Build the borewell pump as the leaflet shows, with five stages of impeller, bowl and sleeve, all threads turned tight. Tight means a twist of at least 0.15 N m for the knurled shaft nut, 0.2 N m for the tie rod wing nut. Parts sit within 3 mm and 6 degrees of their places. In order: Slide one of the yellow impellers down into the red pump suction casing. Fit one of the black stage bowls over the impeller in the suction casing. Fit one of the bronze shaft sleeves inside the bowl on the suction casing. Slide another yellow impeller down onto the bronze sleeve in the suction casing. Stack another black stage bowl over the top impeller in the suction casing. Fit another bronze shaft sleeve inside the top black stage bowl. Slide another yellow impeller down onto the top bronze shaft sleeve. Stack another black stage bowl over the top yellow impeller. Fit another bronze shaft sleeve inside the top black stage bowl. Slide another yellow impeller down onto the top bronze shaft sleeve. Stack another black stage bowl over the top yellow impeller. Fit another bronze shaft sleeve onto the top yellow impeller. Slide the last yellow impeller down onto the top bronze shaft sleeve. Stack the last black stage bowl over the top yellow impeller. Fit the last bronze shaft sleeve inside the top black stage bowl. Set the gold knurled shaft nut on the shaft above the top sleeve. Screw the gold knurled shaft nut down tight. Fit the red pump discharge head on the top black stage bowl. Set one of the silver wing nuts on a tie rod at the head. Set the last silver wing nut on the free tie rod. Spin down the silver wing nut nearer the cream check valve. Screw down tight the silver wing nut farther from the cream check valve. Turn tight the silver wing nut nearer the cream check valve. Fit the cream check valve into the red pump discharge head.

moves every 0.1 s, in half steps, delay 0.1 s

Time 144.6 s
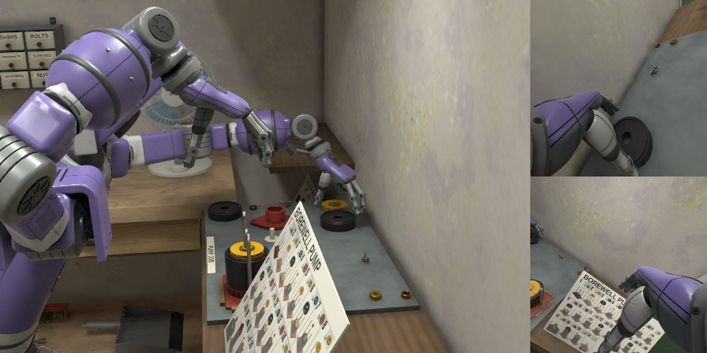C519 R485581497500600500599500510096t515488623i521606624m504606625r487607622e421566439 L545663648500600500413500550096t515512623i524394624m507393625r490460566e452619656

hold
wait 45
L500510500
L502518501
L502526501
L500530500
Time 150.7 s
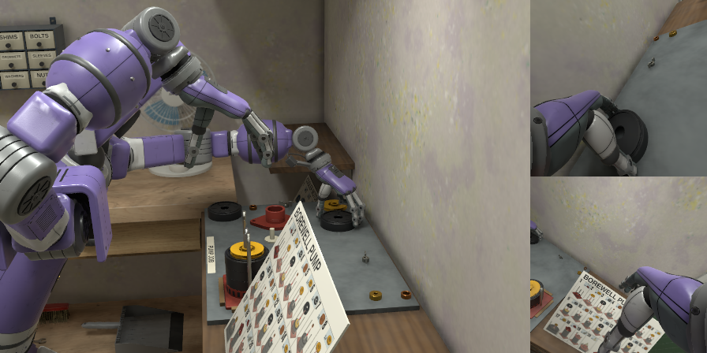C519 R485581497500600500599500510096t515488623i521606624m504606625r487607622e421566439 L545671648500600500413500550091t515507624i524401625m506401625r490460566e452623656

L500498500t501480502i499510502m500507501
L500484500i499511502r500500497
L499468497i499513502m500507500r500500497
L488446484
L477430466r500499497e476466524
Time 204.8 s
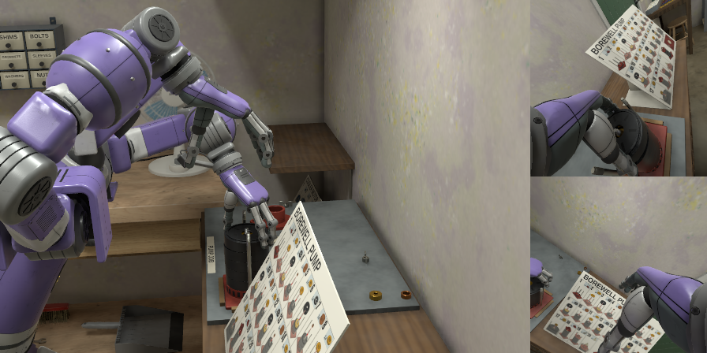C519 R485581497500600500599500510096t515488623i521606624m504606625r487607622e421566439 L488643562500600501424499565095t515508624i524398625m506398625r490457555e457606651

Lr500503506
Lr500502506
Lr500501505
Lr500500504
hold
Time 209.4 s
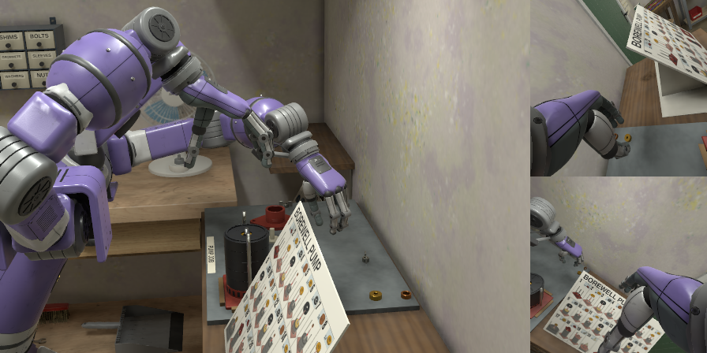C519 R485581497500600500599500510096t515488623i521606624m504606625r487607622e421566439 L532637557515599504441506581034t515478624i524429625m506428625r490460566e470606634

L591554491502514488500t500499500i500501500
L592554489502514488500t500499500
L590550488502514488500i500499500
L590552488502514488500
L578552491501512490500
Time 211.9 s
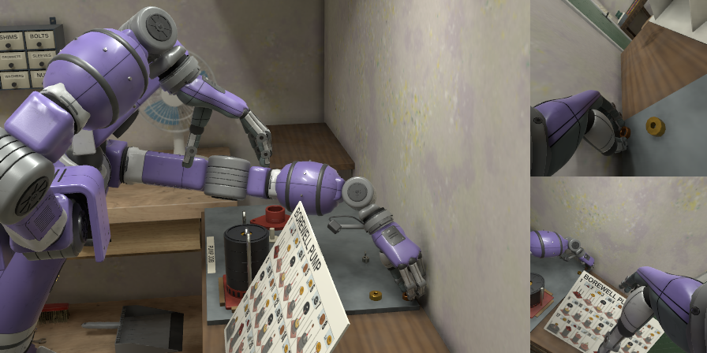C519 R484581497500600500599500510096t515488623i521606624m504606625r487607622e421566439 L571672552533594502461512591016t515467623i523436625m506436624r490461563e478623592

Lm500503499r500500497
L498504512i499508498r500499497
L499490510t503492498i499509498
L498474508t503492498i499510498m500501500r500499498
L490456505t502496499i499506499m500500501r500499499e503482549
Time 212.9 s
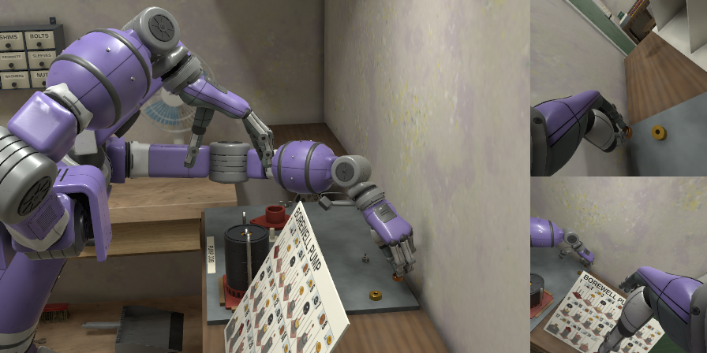C519 R485581497500600500599500510096t515488623i521606624m504606625r487607622e421566439 L564659554530595503459510591002t516459622i524441625m506443623r490458557e478618611

L410446512i499504499r500499499e472468590
L410444512e470470576
L409442509e468466568
L409444509
L409446509
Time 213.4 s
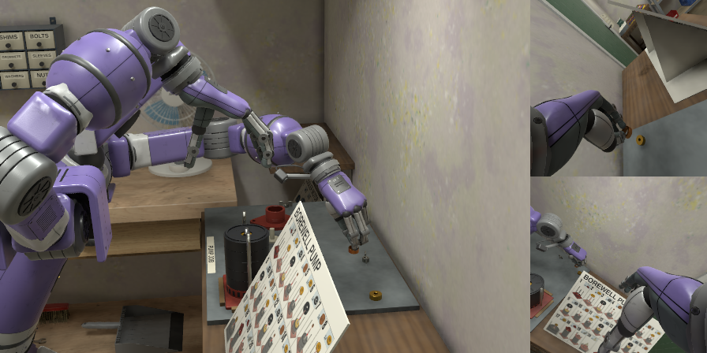C519 R485581497500600500599500510096t515488623i521606624m504606625r487607622e421566439 L541644557530595503459510591001t515458621i524440625m506444623r490457556e470610634

L409450509
L405458510
L400466512e463474545
L398476512e462474542
L398486512
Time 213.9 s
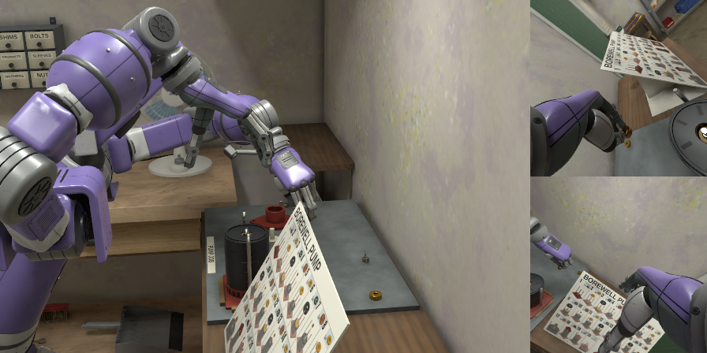C519 R485581497500600500599500510096t515488623i521606624m504606625r487607622e421566439 L515632560530595503459510591001t515458621i524440625m506444623r490457556e461603647

L398492512
L415498509
L439500506
L468500502
L487500500t501498500i499504499
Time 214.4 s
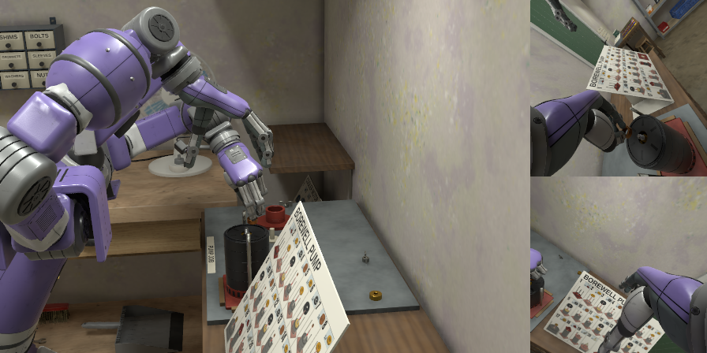C519 R485581497500600500599500510096t515488623i521606624m504606625r487607622e421566439 L491630562530595503459510591001t515458621i524440625m506444623r490457556e453601655

Lt500502501i500501499m500498501
L500500500t500504501m500497501r500500501
hold
L499504502497500503500t500499500i500502500m500501500
L500512506491500508500t500496500
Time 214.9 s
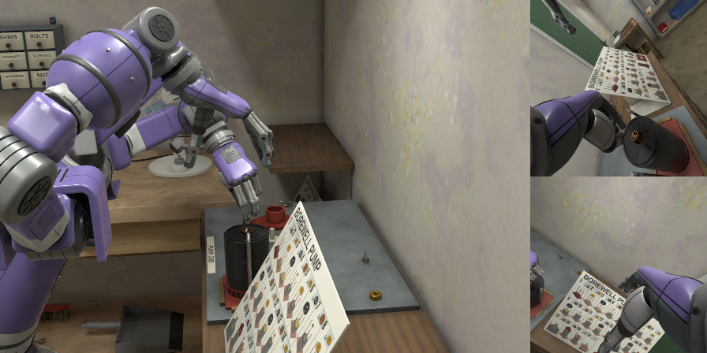C519 R485581497500600500599500510096t515488623i521606624m504606625r487607622e421566439 L489630562530595503459510591005t515462622i523441624m506441624r490457556e452600655

L500518508491500510500t500505502i500498501m500498501r500503510
L499520504t500500501i500499500m500500501r500503509
L500520500497500501500t500505501i500499501m500499501r500501506
L500520500r500500502
L499514502
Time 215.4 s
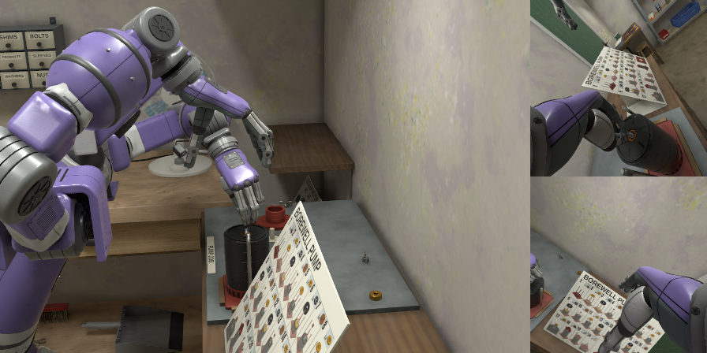C519 R485581497500600500599500510096t515488623i521606624m504606625r487607622e421566439 L489635563525597498458513590006t515462624i523441625m506441625r490460565e450605658

L500506500
Lt500506500i500494500m500494500
Lt500512500i500488500m500488500
hold
hold
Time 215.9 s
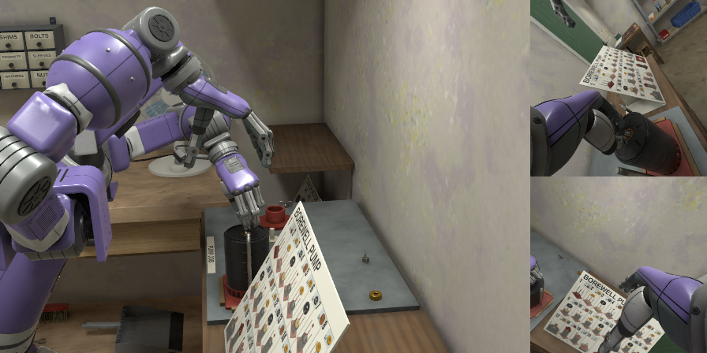C519 R485581497500600500599500510096t515488623i521606624m504606625r487607622e421566439 L489637563525597497458513590019t515470624i523436625m506436625r490460566e450606658

hold
hold
hold
hold
L502486501
L506470500t500501500i500499500m500499500e501476496
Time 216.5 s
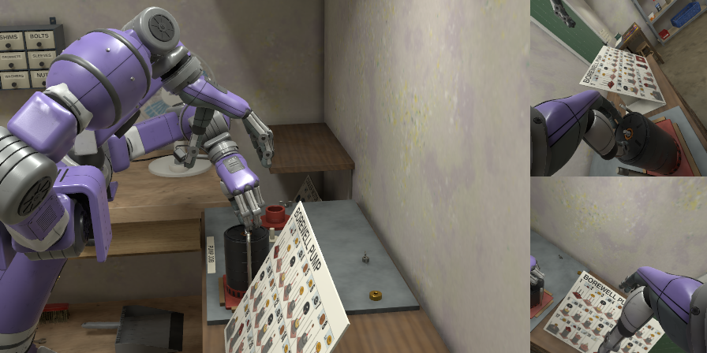C519 R485581497500600500599500510096t515488623i521606624m504606625r487607622e421566439 L489636563525597497458513590033t515477624i523429625m506429625r490460566e450606658

L522458496501496503500
L542456492501490504500
L567472487500482508500
L587494483499476510500
L593516483499476510500
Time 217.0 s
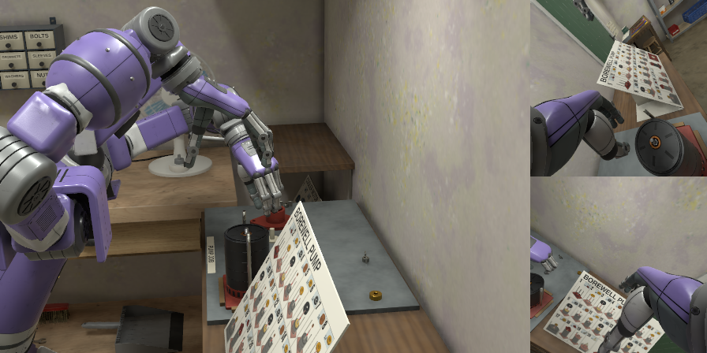C519 R485581497500600500599500510096t515488623i521606624m504606625r487607622e421566439 L500627561520598500449511585034t515478624i523428625m506428625r490460566e455600653

L591530485500476508500
L588544486500476508500e537514455
L584552485498476508500e533512456
L584558485498478508500
L586560487498478508500
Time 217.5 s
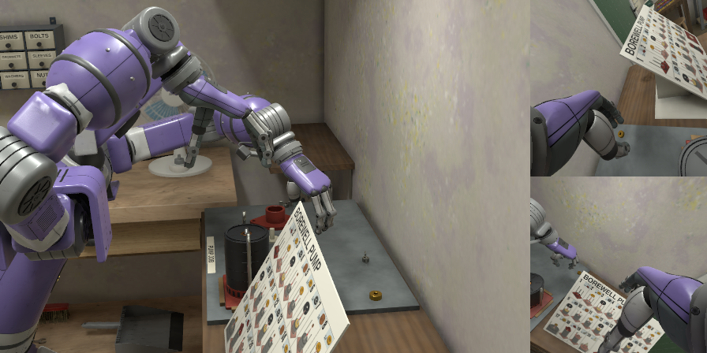C519 R485581497500600500599500510096t515488623i521606624m504606625r487607622e421566439 L524637557510599502431506572034t515478624i523428625m506428625r490460566e466602640

L584560487498478508500
L584558487496478505500
L582558486496478505500
L575556488498480506500
L560554489499484504500
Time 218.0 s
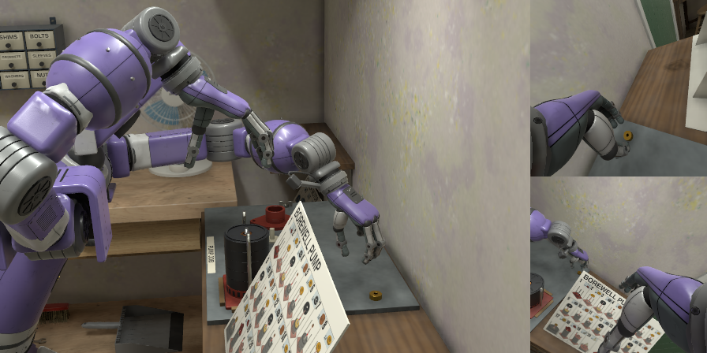C519 R485581497500600500599500510096t515488623i521606624m504606625r487607622e421566439 L546653553502600500417501556034t515478624i523428625m506428625r490460566e474610624

L542550492499488502500e511518457
L524544497e505514477
L511536499500498500500
L502522501
L500506500
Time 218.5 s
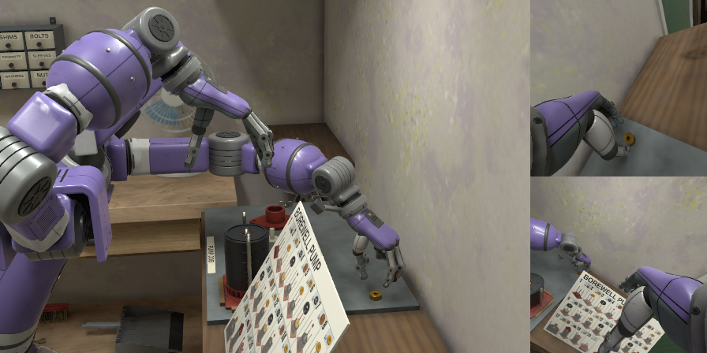C519 R485581497500600500599500510096t515488623i521606624m504606625r487607622e421566439 L554664552499600500414499550034t515478624i523428625m506428625r490460566e477615614

hold
hold
L502510501
L502520501
L500528500
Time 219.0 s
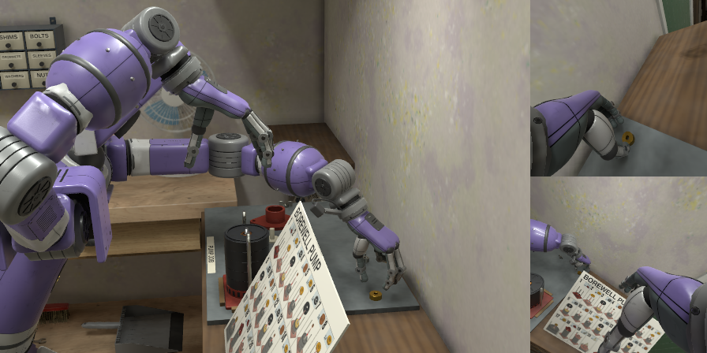C519 R485581497500600500599500510096t515488623i521606624m504606625r487607622e421566439 L554666552499600500414499550034t515478624i523428625m506428625r490460566e477616614

L500530500499500497500
L500528500
L500522500
L502512501
hold
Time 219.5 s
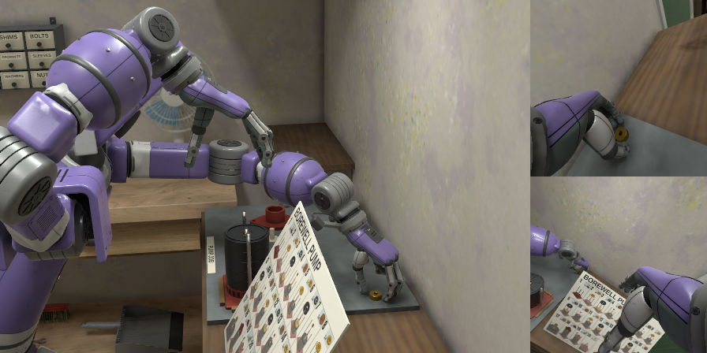C519 R485581497500600500599500510096t515488623i521606624m504606625r487607622e421566439 L554673552500600499414501550034t515478624i523428625m506428625r490460566e477620614

hold
Lt500498500i500503500m500502500
Lt500492500i500508500m500508500
Lt500494500i500506500m500506500
Lt501490498i499506498m500504498r500500499
Lt502480494i499511497m500509497r500500497
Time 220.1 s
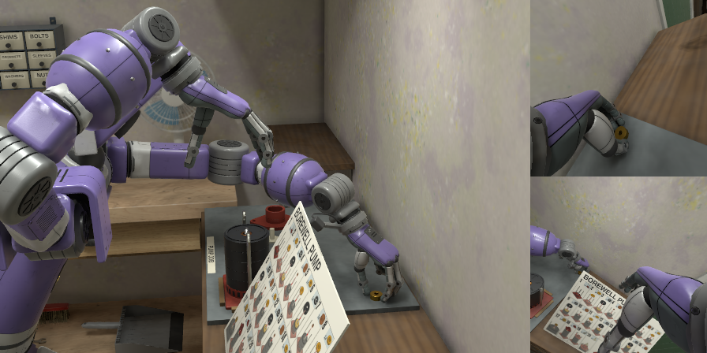C519 R485581497500600500599500510096t515488623i521606624m504606625r487607622e421566439 L554673552501600499414501550023t515472624i524433626m506435625r490460566e477621614

Lt502473490i498514496m499512495
L500498500t502476492r500500497
L500482500m499512495r500500497
L498464499500498500500t502477491
L487444500500496500500i499513496r500499497
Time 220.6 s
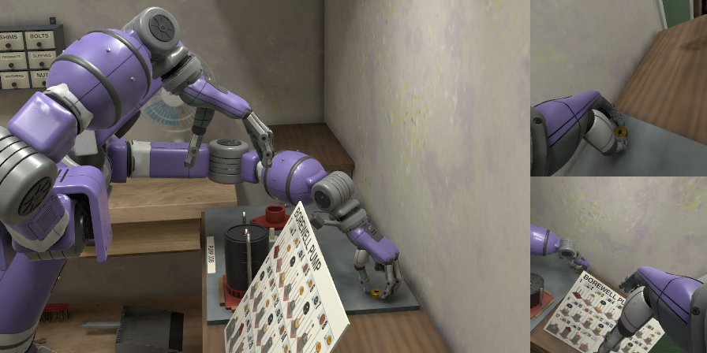C519 R485581497500600500599500510096t515488623i521606624m504606625r487607622e421566439 L554670552500600500413501550018t515469624i523436625m505436624r490460561e477620614

L474434504500492500500r500499497e495458528
L451432508500484500500
L432436510500476500500r500499498
L421436513499470502500
L416434513499470502500
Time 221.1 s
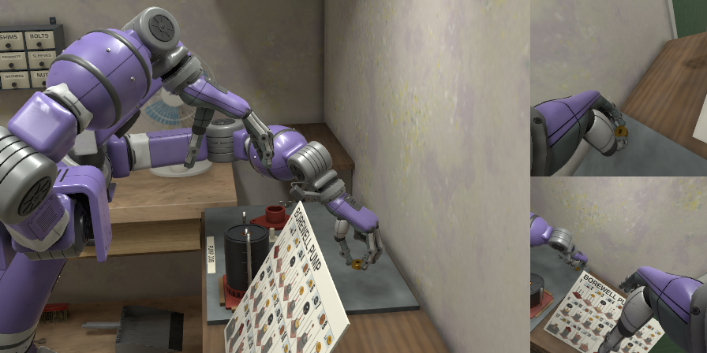C519 R485581497500600500599500510096t515488623i521606624m504606625r487607622e421566439 L542653554501600500407501537017t515468623i524436625m505436624r490458557e475610623

L414434513501470503500r500499499e482450532
L412434512501468503500e484446524
L412442512499466502500e484454516
L414450513499466502500e487458507
L408460513501466503500e488460505
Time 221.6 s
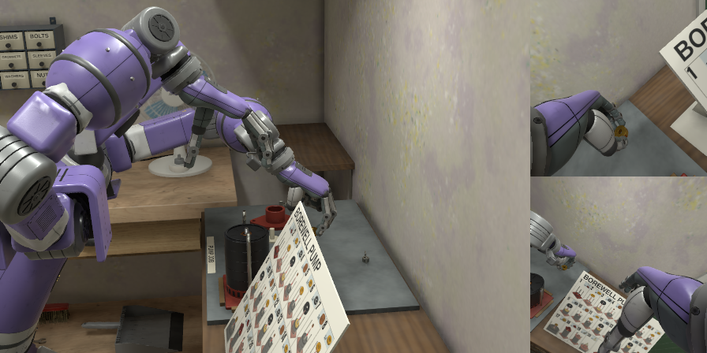C519 R485581497500600500599500510096t515488623i521606624m504606625r487607622e421566439 L519637558501600499400501508017t515468623i524436625m505436624r490457556e470598632

L402468513501468503500e490464499
L397478514501468503500e490464497
L401488515501468503500e490458493
L421496511501474503500e488454492
L450500507501482503500e490464491
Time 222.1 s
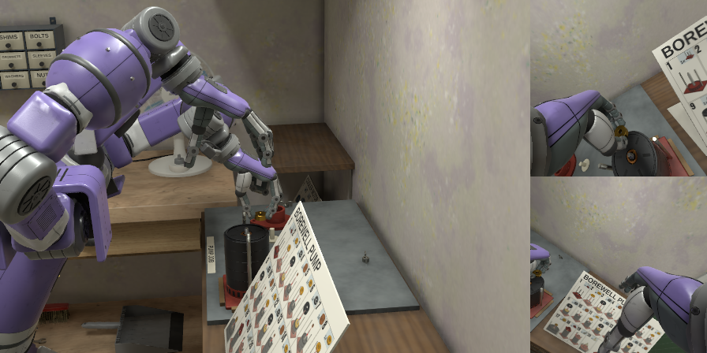C519 R485581497500600500599500510096t515488623i521606624m504606625r487607622e421566439 L493630562501600499402501478017t515468623i524436625m505436624r490457556e467587632

L474500502501490503500i497514495
hold
hold
hold
hold
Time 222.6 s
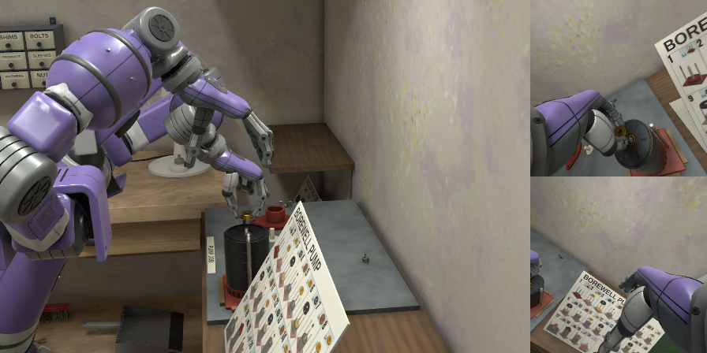C519 R485581497500600500599500510096t515488623i521606624m504606625r487607622e421566439 L488630562500600500404500472017t515468623i523436625m505436624r490457556e465582631

L498508499
L498518499
L498524499
L498524499
L498520499
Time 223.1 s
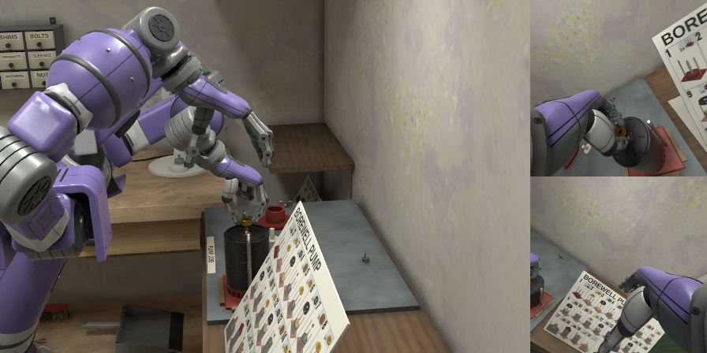C519 R485581497500600500599500510096t515488623i521606624m504606625r487607622e421566439 L488634562500600500404500472017t515468623i523436625m505436624r490457556e466584631

L498514499
L500508500
hold
L500500500
Lt501477491
hold
